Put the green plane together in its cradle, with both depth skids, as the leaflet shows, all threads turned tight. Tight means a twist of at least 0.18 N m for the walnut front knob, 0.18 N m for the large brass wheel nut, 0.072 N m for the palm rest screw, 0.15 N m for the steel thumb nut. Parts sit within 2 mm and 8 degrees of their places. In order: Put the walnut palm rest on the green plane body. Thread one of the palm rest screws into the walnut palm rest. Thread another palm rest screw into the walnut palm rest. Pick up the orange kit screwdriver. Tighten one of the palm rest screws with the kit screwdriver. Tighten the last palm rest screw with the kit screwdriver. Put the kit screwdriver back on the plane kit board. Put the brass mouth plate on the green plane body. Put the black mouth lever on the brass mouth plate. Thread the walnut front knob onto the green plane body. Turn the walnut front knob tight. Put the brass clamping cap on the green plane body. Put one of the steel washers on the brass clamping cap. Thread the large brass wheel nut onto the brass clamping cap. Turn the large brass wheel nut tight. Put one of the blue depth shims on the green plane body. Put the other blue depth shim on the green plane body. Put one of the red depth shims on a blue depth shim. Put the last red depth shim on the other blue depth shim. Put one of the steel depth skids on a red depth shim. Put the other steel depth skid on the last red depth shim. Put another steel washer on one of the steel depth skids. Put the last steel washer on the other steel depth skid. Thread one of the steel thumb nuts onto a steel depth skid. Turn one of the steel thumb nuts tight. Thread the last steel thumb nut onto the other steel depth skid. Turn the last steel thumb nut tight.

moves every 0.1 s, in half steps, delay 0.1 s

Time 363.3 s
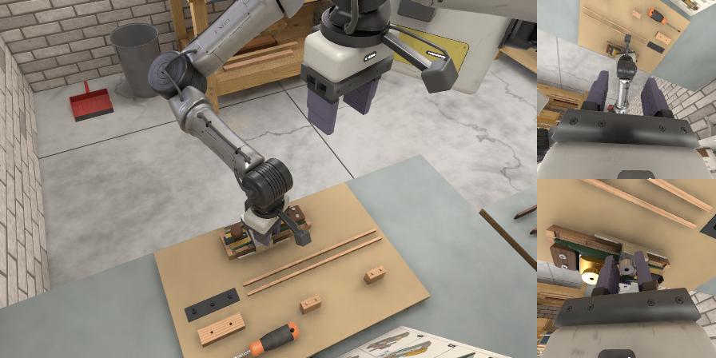C549 R502681367500600500461500408027e452620430 L525576347500600500421500439052e602531321

R500500500502382500500
R500500500500380500500
R500500500500380500500e489464481
R500500500500382500500
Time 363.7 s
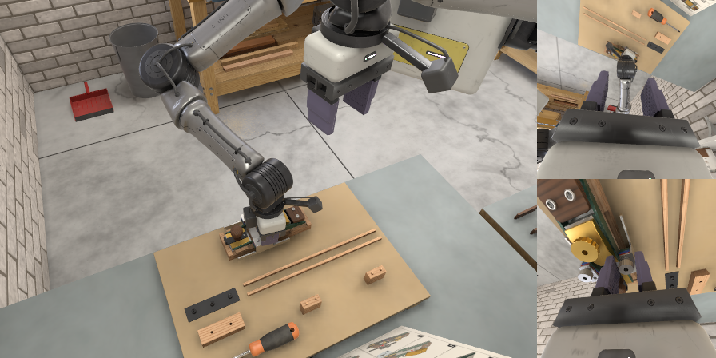C549 R502681368499600500558500418027e449613426 L525576347500600500421500439052e602531321

R500498498500382500500
R500498500500382500500
R500500500502380500500
R500500500502388500482
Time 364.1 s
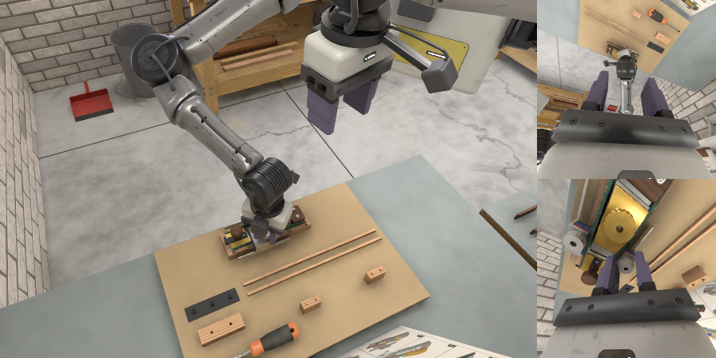C549 R502681368500600500600500494027e448606422 L525576347500600500421500439052e602531321

R500500500500432500500
R500500502500476500500
hold
hold
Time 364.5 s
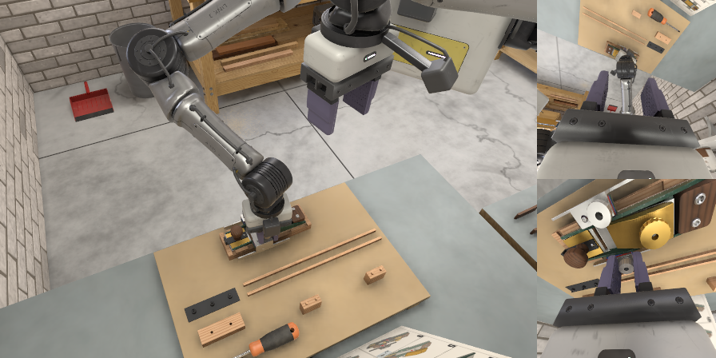C549 R502681368500600500597500525021e448604421 L525576347500600500421500439052e602531321

hold
R500500500500508500500
R500500500500550500500
R500500500500594498500e501520512
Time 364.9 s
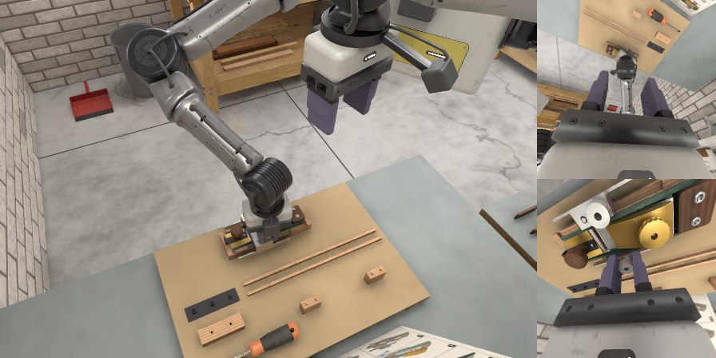C549 R502681368500600500600500499021e448605422 L525576347500600500421500439052e602531321

R500500500500614500500
R500500500500618500500
R500500500500620500500
R502500500498620500500
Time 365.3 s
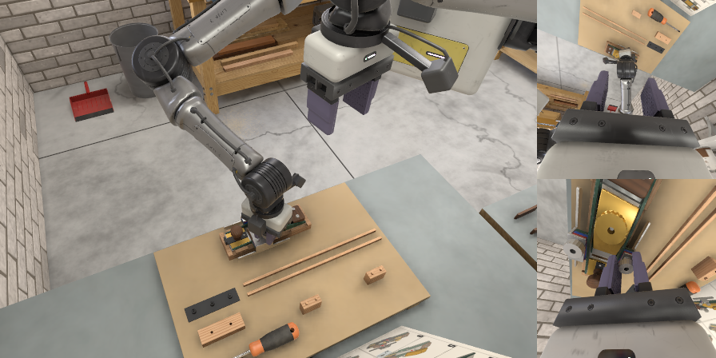C549 R502681368500600500562500422021e449611425 L525576347500600500421500439052e602531321

R502500500498620500500
R502500500500618500500
R502500500500618500500
R502500500498620500500e511528517
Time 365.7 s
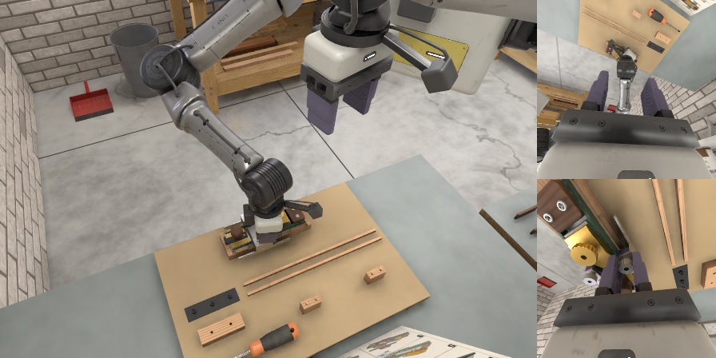C549 R502681368499600500490500401021e451619429 L524576347500600500421500439052e602531321

R502500500498620500500
R502500500498620500500
R502500500498620500500
R502500498498618500500
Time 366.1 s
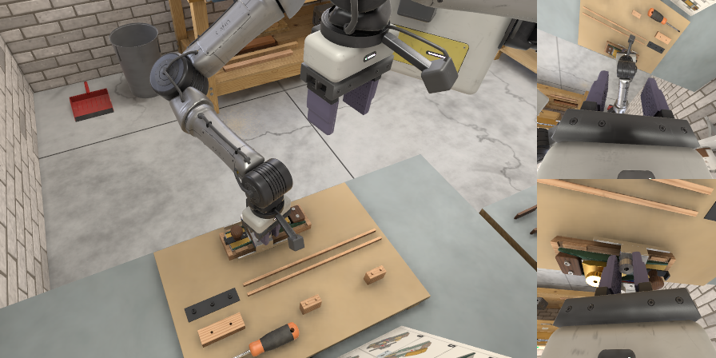C549 R502681368500600500415500447021e454626433 L525576347500600500421500439052e602531321

R502500498500618500500
R502500498500620500500e521532516
R502500498498618500500
R502500498498618500500
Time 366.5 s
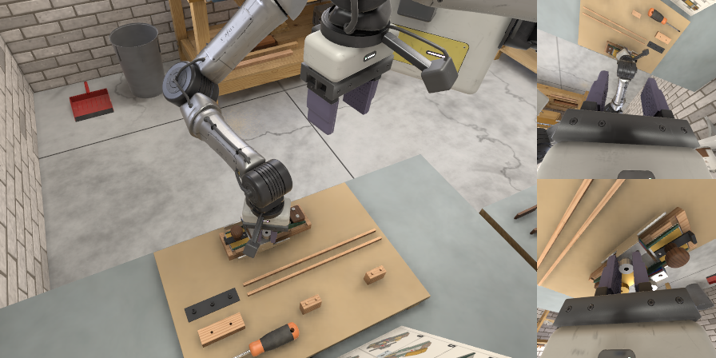C549 R502681368500600501410500543021e459633437 L524576347500600500421500439052e602531321

R500500498498620500500
R500500498498620500500
R500500498498620500500e533538515
R500500498500618500500
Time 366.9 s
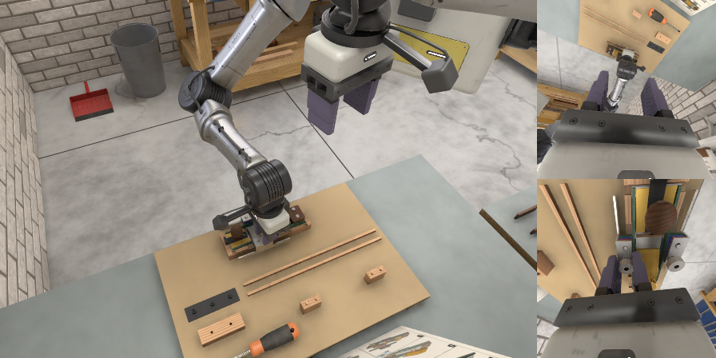C549 R502681368500600500467500594021e466642441 L525576347500600500421500439052e602531321

R500500498498618500500
R500500500498610500510
R500500500500570500506
R500500500500526500500
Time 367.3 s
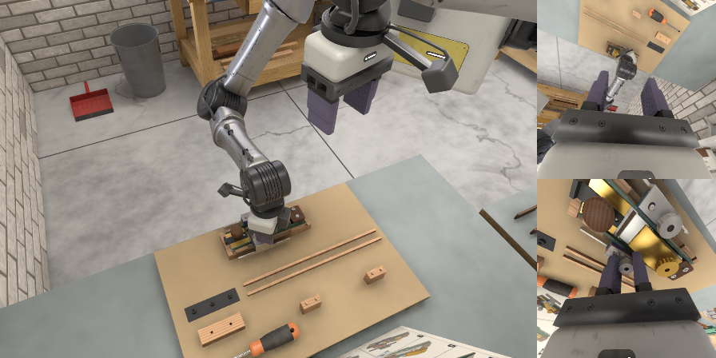C549 R502681368500600500539500592024e475650443 L525576347500600500421500439052e602531321

hold
hold
R502500500
hold
hold
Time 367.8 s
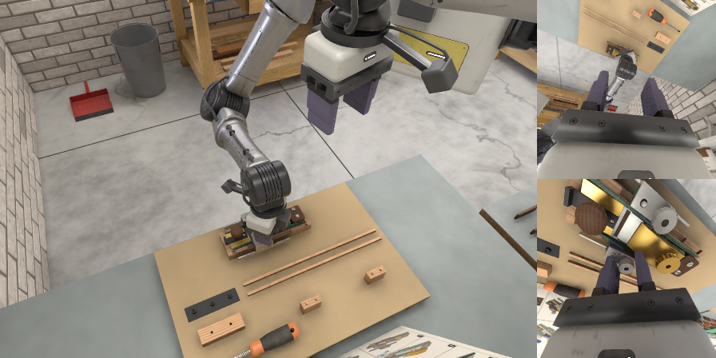C549 R502681368500600500541500591027e475650443 L525576347500600500421500439052e602531321

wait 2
R500500500500450500500e472478494
R500500500500400500500
R496498500500382500500
R500500500500382500500
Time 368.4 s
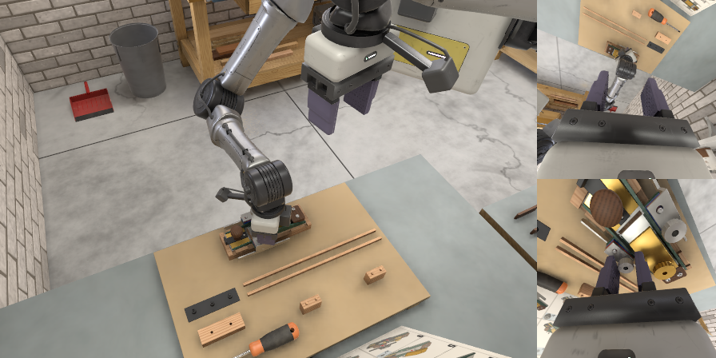C549 R502681368500600500483500599027e468644441 L524576347500600500421500439052e602531321

R502500500500380500500
R500500500500380500500e461456481
R498500500502382500500
R498500500502382500500
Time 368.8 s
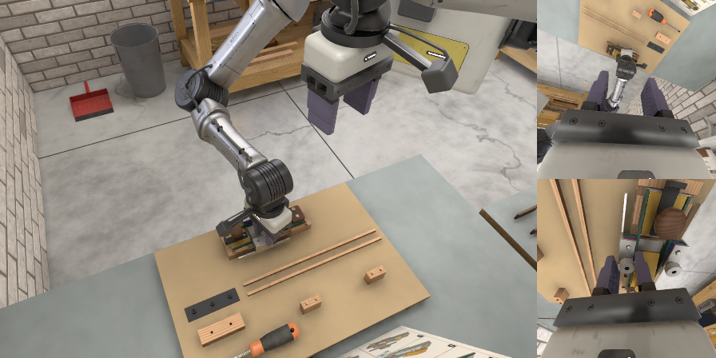C549 R502681368500600500418500558027e460635438 L525576347500600500421500439052e602531321

R500500500500380498500
R500498500500380498500
R500498500502382500500
R500500498500382500500
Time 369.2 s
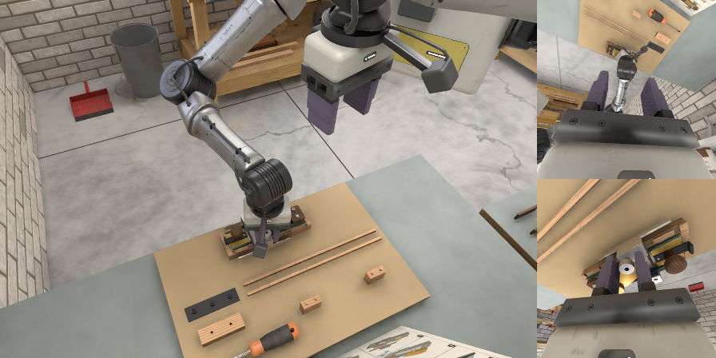C549 R502681368500600500407500462027e455627434 L524576347500600500421500439052e602531321

R500500500500380500500e481462481
R500500502500380500500
R500498500500380500500
R500500500500382500500
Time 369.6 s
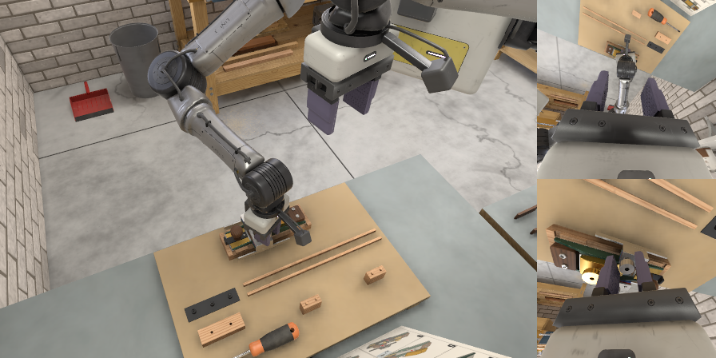C549 R502681368500600500472500404027e451620430 L524576347500600500421500439052e602531321

R500500500500382500500
R500500500502380500500
R500500500500380500500
R500500498500382500500e492464479
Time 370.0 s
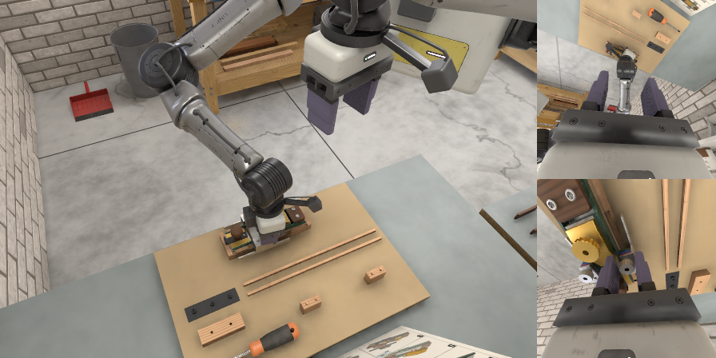C549 R502681368500600500548500412027e449613426 L525576347500600500421500439052e602531321

R500498500500382500500
R500498498500380500500
R500500500500380500500
R500500500500390500482
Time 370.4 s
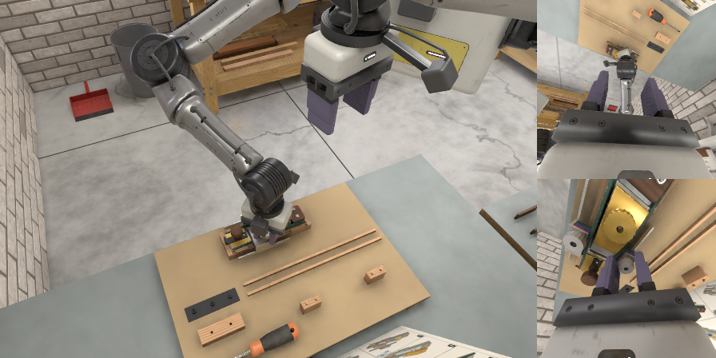C549 R502681368500600500600500494027e448606422 L525576347500600500421500439052e602531321

R500500500500430500500
hold
R500500500500496500500
hold
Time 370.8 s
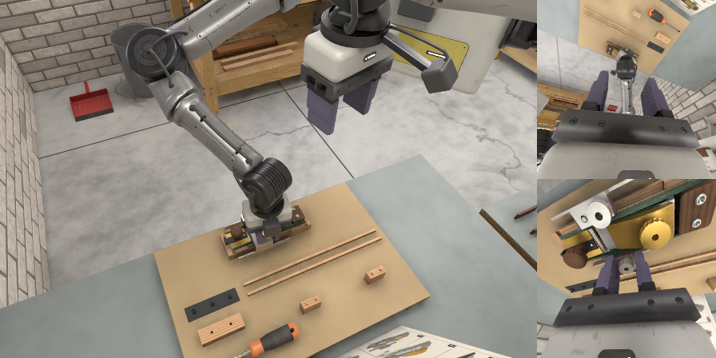C549 R502681368500600500597500525021e448604421 L525576347500600500421500439052e602531321

hold
R500500500500508500500
R500500500500550500500
R500500500500596500500
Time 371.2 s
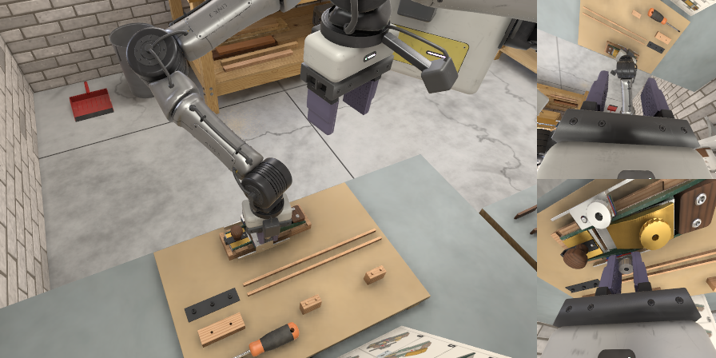C549 R502681368500600500598500518020e448605421 L525576347500600500421500439052e602531321

R500500500500616500500
R500500500500618500500e503526516
R502500500500618500500
R502500500500620500500
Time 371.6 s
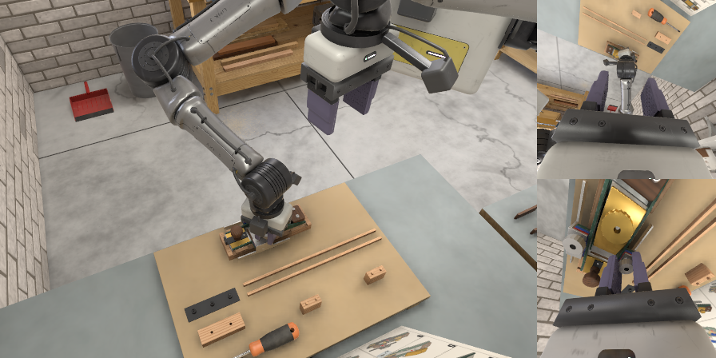C549 R502681368500600500578500438020e449611425 L525576347500600500421500439052e602531321

R502500500500620500500
R502500500498618500500
R502500500498618500500
R502500500500620500500
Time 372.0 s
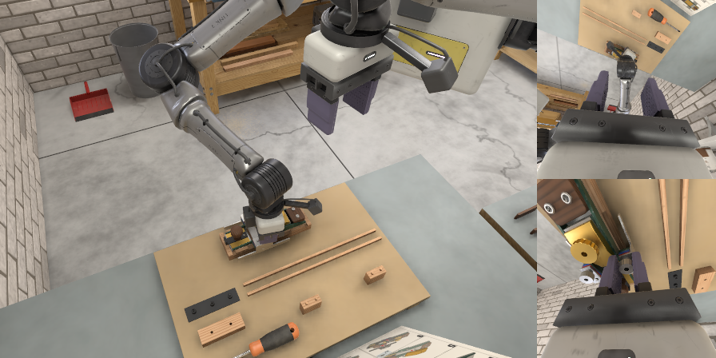C549 R502681368499600500489500401020e451619429 L524576347500600500421500439052e602531321

R502500500500620500500e511528515
R502500500498618500500
R502500500498618500500
R502500500498618500500
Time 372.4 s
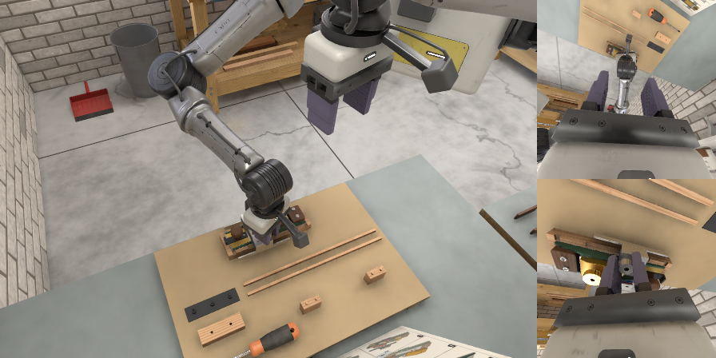C549 R502681368499600500422500437020e454626433 L524576347500600500421500439052e602531321

R502500500498620500500
R502500500498620500500
R502500500500620500500e523534516
R502500500500618500500
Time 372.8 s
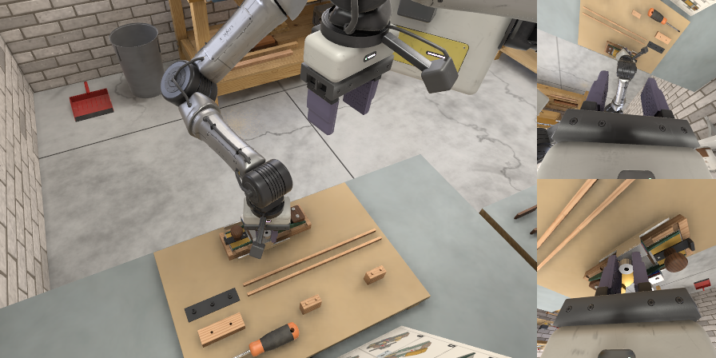C549 R502681368500600500402500522020e459633437 L525576347500600500421500439052e602531321

R502500500500618500500
R502500500498620500500
R502500500498620500500
R502500500498620500500e537536515
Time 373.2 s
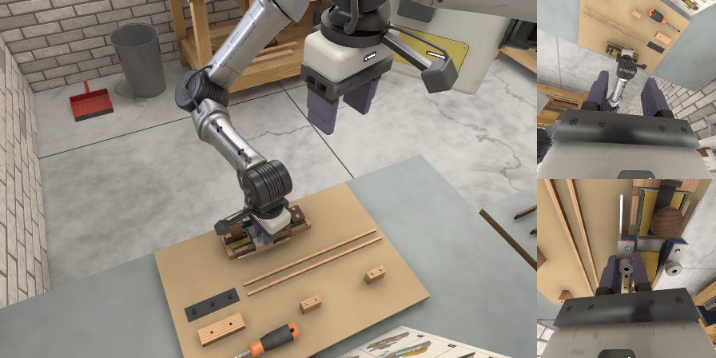C549 R502681368500600500456500590020e466642441 L525576347500600500421500439052e602531321

R502500500498618500500
R502500500500610500510
R500500500500570498507
hold
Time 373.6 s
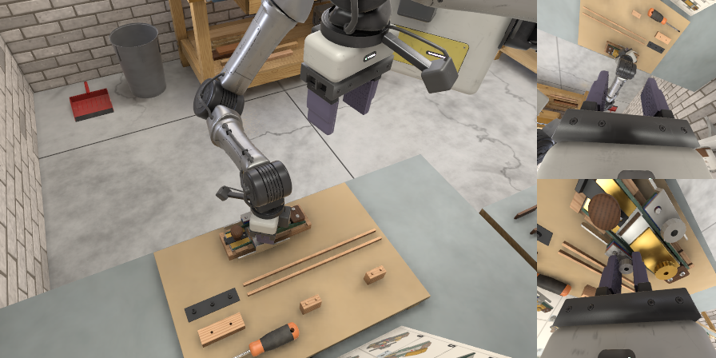C549 R502681368500600500539500592020e474649443 L525576347500600500421500439052e602531321

hold
hold
R500500500500500500500
hold
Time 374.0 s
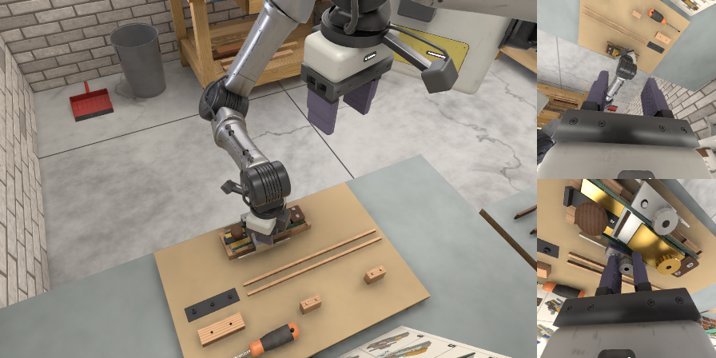C549 R502681368500600500540499591021e475649443 L525576347500600500421500439052e602531321

hold
hold
hold
R502500500500452500500
R502498500500404500500e455464489
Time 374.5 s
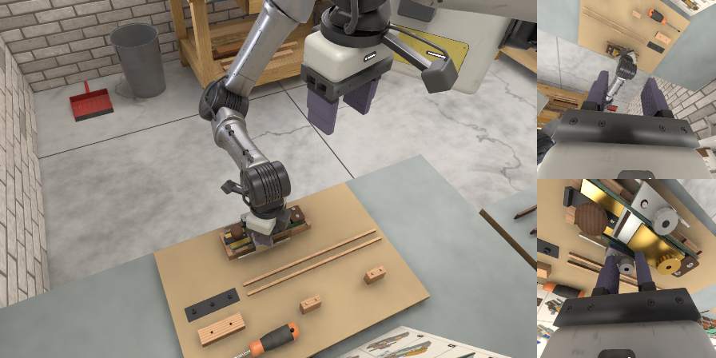C549 R502681368500600500537499593027e473648443 L525576347500600500421500439052e602531321

R498498500500386500500
R496500500500384500500
R500500500500384500500
R502500500500384500500
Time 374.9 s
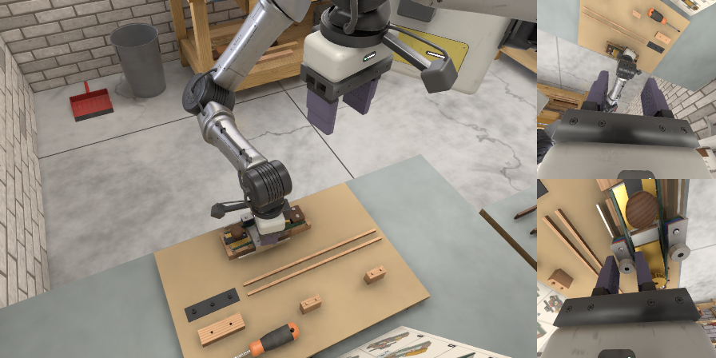C549 R502681368500600500454500589027e464639440 L524576347500600500421500439052e602531321

R500498500500386498500
R498498500502384500500e469458482
R500500500500384500500
R500500500500386500500
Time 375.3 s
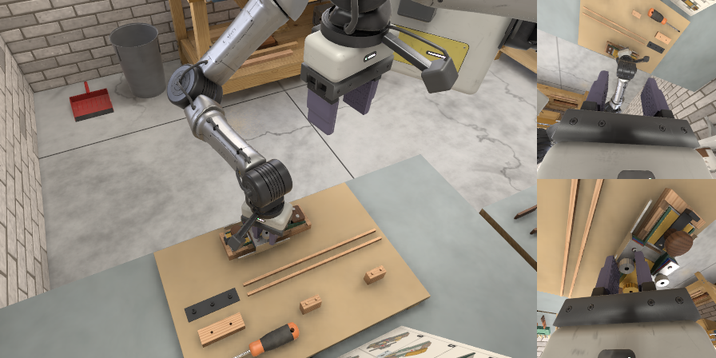C549 R502681368500600500402499522027e457631436 L524576347500600500421500439052e602531321

R500500502502386500500
R500498500500384500500
R500498498500384500500
R500500500500386500500
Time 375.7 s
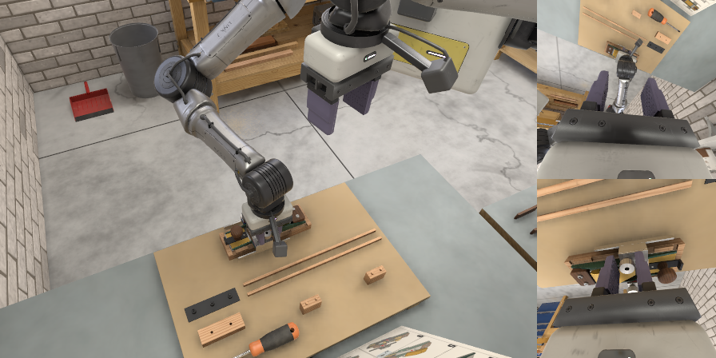C549 R502681368500600500427499431027e453624432 L525576347500600500421500439052e602531321

R500500500502386500500e484464479
R500500500502384500500
R500498498500384500500
R500498500500384500500
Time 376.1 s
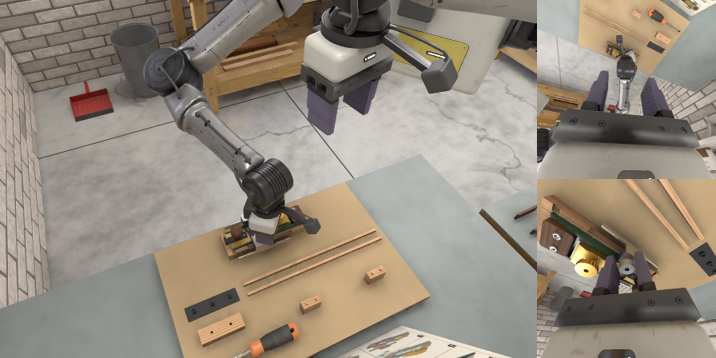C549 R502681368499600500495500400027e450617428 L524576347500600500421500439052e602531321

R500500500500386500500
R500500500500384500500
R500500500500384500500
R500498500502384500500
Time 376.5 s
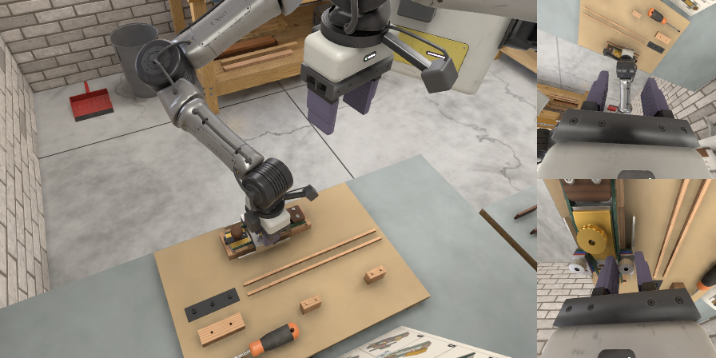C549 R502681368500600499580500440027e449610425 L525576347500600500421500439052e602531321

R500498500502386500500e496464478
R500500500500384500500
R500500500500384500500
R500500500500392500482
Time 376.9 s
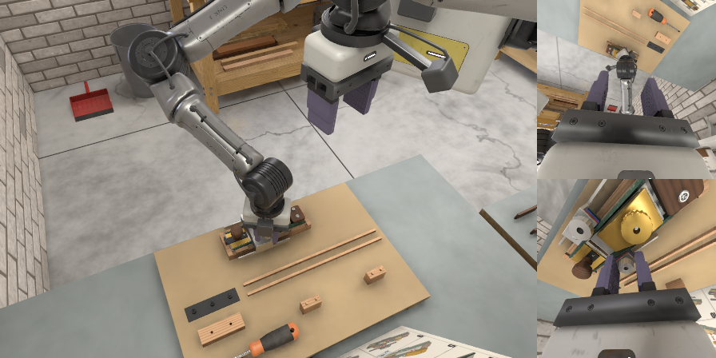C549 R502681368500600500598500522027e448603420 L524576347500600500421500439052e602531321

R500498498500434500500
R500500500500476500500
hold
hold
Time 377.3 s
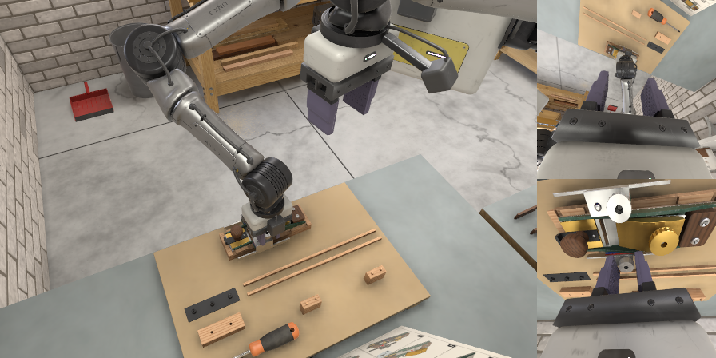C549 R502681367500600499587501550021e448601419 L524576347500600500421500439052e602531321

hold
R500500502500508500500
R500502502500550500500
R500502502500596498500
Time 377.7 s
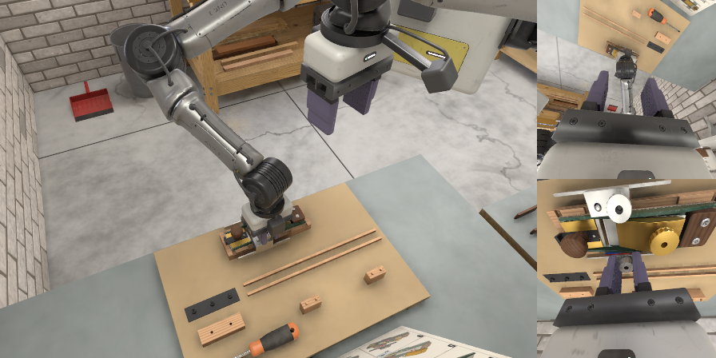C549 R502681367500600499590501544020e448602420 L525576347500600500421500439052e602531321

R500504502500616498500
R502504502500620500500
R502506502500620500500e505530514
R502506502500620500500
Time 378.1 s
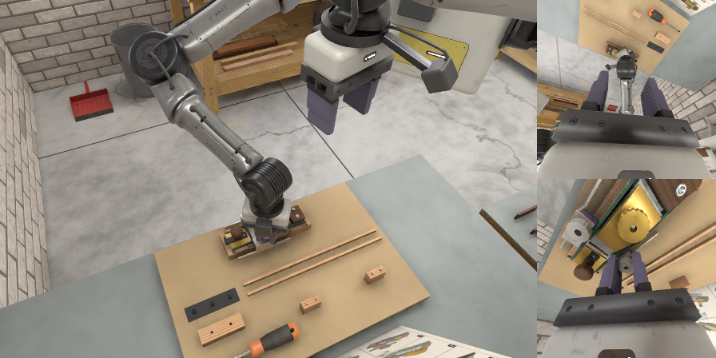C549 R502681367500600500587500451020e448609424 L524576347500600500421500439052e602531321

R502506502500620500500
R502506502500620498500
R502506500500620498500
R504506500500622500500
